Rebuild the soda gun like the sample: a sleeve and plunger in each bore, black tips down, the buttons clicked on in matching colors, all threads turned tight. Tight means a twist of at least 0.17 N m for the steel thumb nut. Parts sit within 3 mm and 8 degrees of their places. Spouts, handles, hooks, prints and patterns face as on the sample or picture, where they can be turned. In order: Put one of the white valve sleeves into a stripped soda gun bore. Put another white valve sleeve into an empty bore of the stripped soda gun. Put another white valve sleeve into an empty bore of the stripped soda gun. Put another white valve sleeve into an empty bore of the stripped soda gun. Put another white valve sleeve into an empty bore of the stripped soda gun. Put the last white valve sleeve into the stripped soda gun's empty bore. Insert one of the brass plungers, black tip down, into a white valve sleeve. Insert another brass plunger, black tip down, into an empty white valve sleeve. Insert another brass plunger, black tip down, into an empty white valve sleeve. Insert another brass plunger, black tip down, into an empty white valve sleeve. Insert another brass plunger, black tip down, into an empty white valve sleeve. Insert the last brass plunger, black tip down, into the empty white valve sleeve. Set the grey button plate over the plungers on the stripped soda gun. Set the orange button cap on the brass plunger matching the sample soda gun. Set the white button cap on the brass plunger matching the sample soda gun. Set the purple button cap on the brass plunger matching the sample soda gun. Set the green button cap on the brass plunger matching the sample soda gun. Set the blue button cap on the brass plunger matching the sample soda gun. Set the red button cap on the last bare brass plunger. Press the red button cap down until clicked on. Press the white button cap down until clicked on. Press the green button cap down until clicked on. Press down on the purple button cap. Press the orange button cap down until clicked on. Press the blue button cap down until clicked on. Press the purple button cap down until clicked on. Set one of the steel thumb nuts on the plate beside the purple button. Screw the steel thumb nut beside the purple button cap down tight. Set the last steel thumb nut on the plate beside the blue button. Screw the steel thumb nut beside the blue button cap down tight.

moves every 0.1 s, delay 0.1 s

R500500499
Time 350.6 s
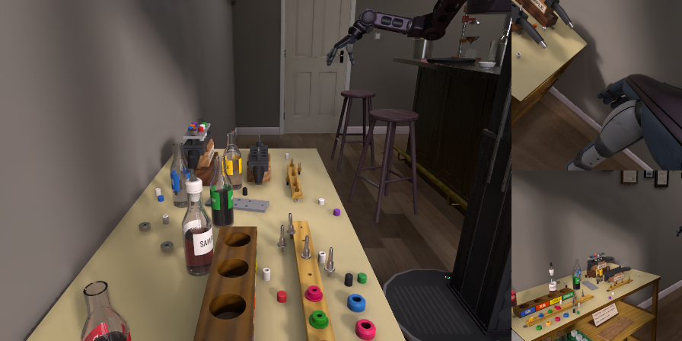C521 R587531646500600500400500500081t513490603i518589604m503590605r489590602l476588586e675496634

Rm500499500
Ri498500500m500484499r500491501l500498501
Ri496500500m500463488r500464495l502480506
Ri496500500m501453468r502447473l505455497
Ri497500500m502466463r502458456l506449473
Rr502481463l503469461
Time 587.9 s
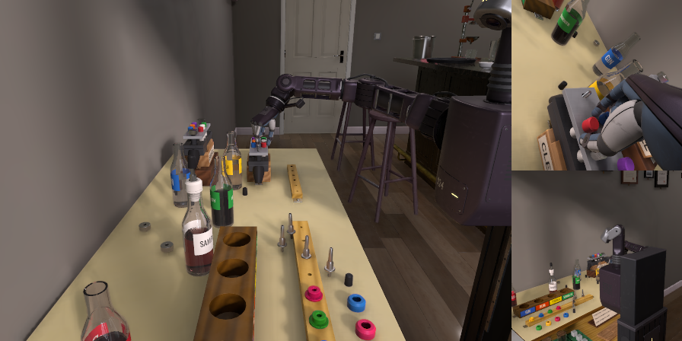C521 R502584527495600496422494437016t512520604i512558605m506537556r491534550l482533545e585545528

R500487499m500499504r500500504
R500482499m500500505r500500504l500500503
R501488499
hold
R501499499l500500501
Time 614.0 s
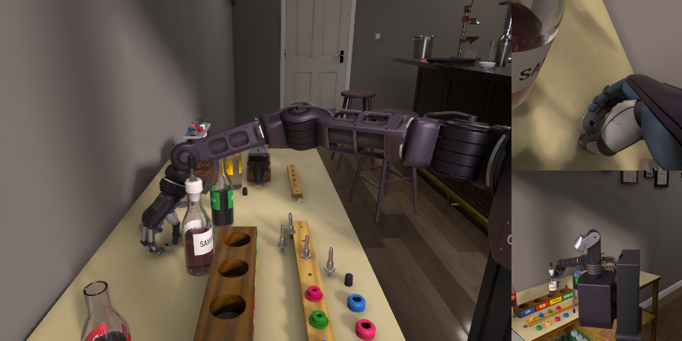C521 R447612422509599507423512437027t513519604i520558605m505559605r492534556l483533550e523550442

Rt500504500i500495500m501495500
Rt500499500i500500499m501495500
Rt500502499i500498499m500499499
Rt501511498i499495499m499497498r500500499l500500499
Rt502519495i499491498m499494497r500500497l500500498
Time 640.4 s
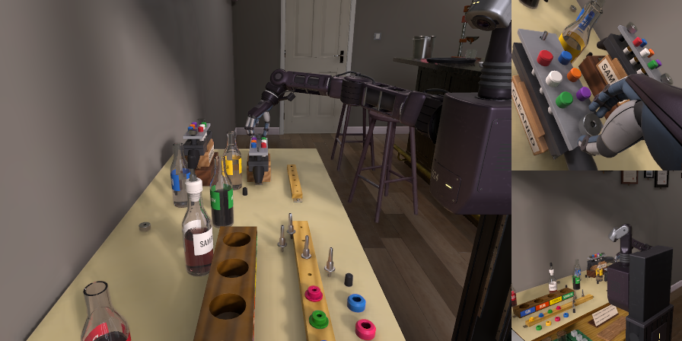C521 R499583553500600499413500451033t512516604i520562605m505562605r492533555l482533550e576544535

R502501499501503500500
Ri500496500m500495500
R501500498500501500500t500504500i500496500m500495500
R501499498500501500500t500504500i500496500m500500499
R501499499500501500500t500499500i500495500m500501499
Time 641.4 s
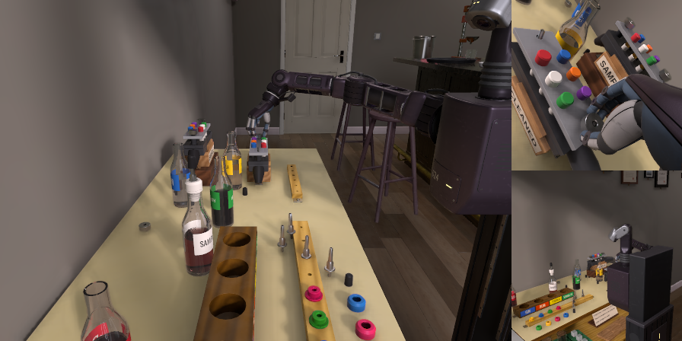C521 R499584552500600500410500456019t513523604i520554605m505556605r492534553l482533548e579544536

R500499499500516500500m500485494r500500498
R500499499500519500500t504530487i498486495m500483493r500500498l501500498
R500499500500520500500t506534484i497485494m499481491r500500498l500500498
R500499500501520500500t508537481i497484493m498479490r500500498l500500498
R501499500501520500500r499500498l500500498
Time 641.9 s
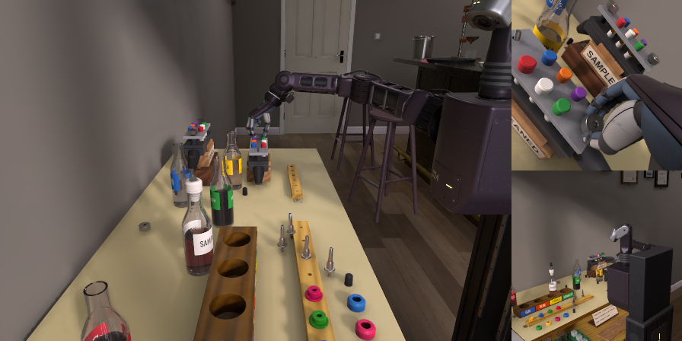C521 R499584552501600500401500484019t508523604i520553605m505556605r492534550l483533546e585543539

R500499500500520501500t511536481l500501498
R500499500500520500500r500501499
R500499500500515500500
R499499500500510500500t514535482i496484493m506481490r500501499l500501499
R500498500500508500500
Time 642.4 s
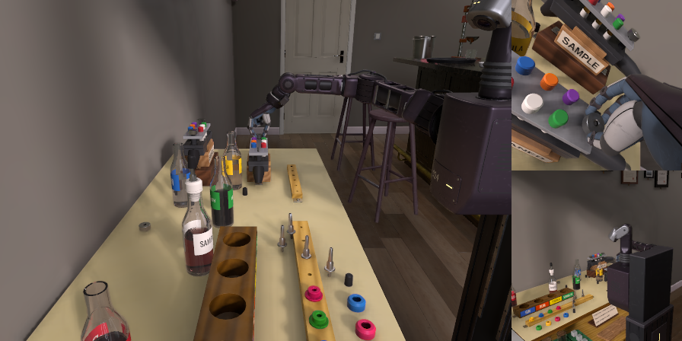C521 R499584552500600500401500515015t504525603i522552604m499554605r492534548l482534543e588543540

R500500499500499500500t517535482i495484493r499501499
hold
hold
hold
Rt518536481m506480489r500501500
R501499501t516531487i498486495m506481490
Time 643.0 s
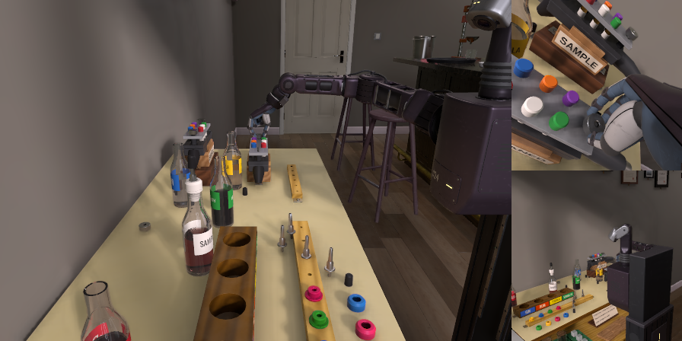C521 R499584552500600500401500514016t504525603i519552604m499554605r491535547l482535543e588543540

R501498502t507512497i499495498m503493497
R500497503t500499500i500501500m500501500r500499500
R500496503t500497500i499503500m499503500
R501496503t500496500i499505500m498504500
Rt504492500i499508500m502508500r500500503l500499502
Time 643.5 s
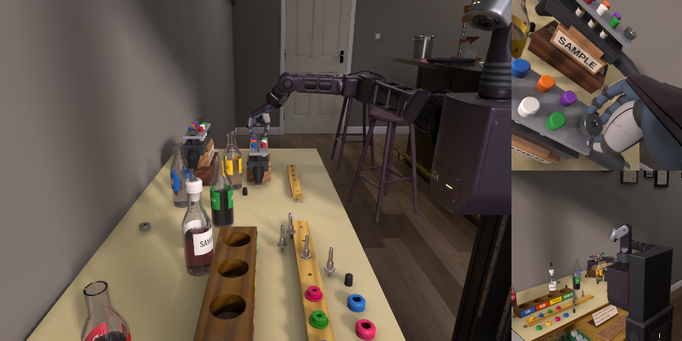C521 R499583553500600499401500515023t504521603i520557605m498557605r491535547l482535543e588543539

Rt506494501i500508500m503505500r500499503l500499504
Rt506497501m505503500r500499506
R500499498t504500501i500500501m505500501
Rt503501500l501499503
Rt502501500i500498500m502500500r500500502
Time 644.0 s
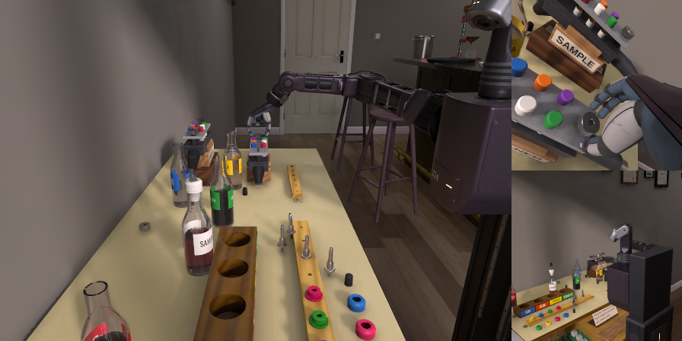C521 R499583553500600500401500515034t511516604i519563606m504562606r492534554l482533547e588543539

hold
R500499498r500500501l500500501
Rl500500501
hold
hold
R500493499
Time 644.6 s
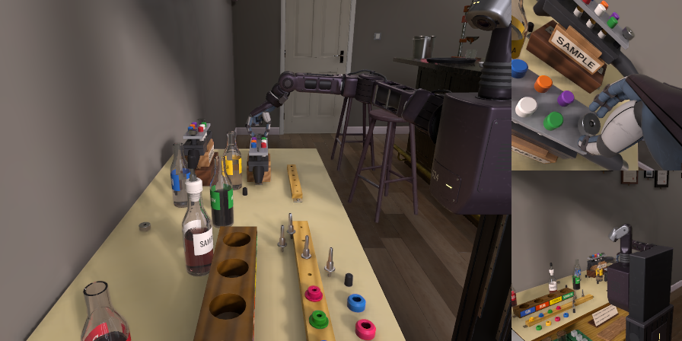C521 R499583553500600500401500515033t512517604i520562605m505562605r492534555l482533550e588543539

R500485499t500498500i500502500m500502500
R501467499
R501451499
R500443498
R500446498
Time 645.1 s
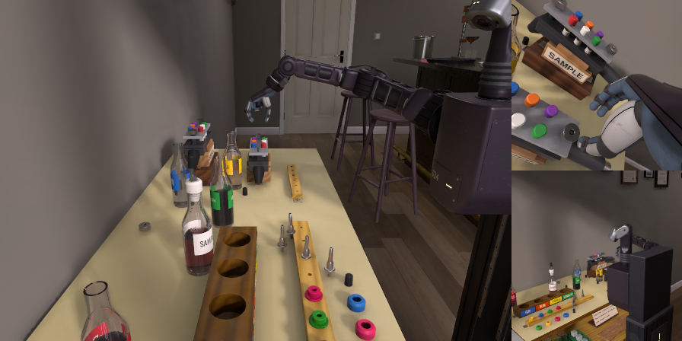C521 R499564553500600499401500515036t512515604i520564605m505564605r492534555l482533550e585537538

R501465498e493483494
R501487499
hold
hold
hold
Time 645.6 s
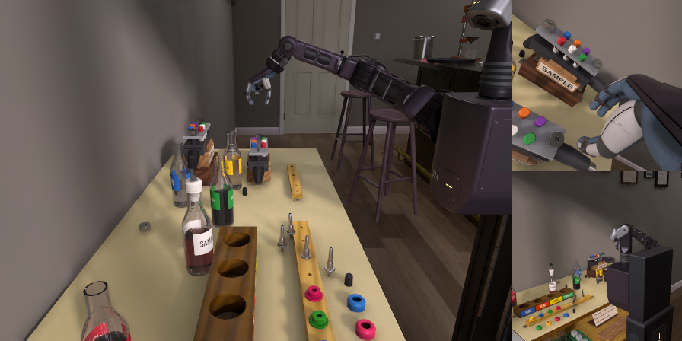C521 R499555553500600500401500515037t512515604i520564605m505564605r492534555l482533550e583533536

hold
B500499502
B499497509
B497495520
B496492531
B495489540
